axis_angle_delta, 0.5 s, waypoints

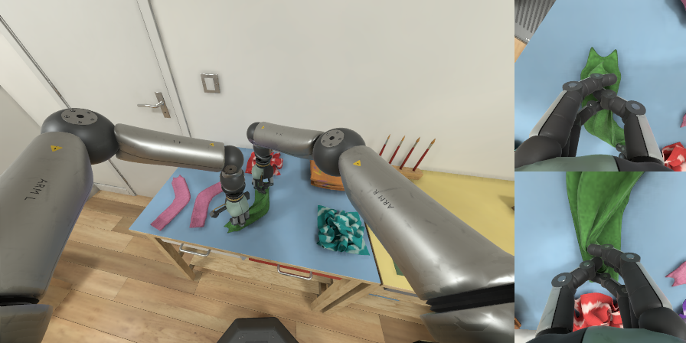R 663 -39 806, 0 0 -100, 6 100 0, 0, tips 0 -6 143, 23 -8 142, 0 11 148, -23 -13 138. L 501 64 807, -1 0 -100, 85 53 -1, 0, tips 0 -2 139, 23 13 139, 0 -15 149, -23 9 140. Base. Camera 139 -2 1410, 72 -2 -69, -3 -100 0

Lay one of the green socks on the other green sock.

right position: 0.0 0.0 0.0; rotation: 0.73 0.19 0.65 0.4; gripper: 4.4; thumb: 0.0 -2.9 0.2; index: 0.0 3.7 0.5; middle: 0.0 2.0 -0.1; ring: 0.0 3.8 0.8
left position: 0.0 0.0 0.0; rotation: 0.51 0.04 -0.86 0.4; gripper: 4.6; thumb: 0.0 3.7 0.6; index: 0.0 -4.3 0.8; middle: 0.0 -1.7 -0.3; ring: 0.0 -3.8 0.7
base: 0.0 0.0 0.0
